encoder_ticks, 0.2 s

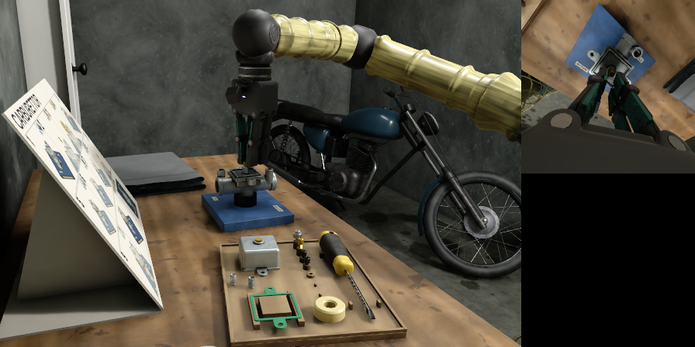R joints 116 52 77 109 107 92 17, 690 -235 938, 1 0 -100, 62 -78 0, 13. Torso joints 448. Camera 746 655 1164, -8 -96 -28, -100 8 1
3367,2640,2924,3288,3264,3092,2242,13,448

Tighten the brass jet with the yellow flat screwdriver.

3373,2640,2929,3287,3273,3094,2237,13,448
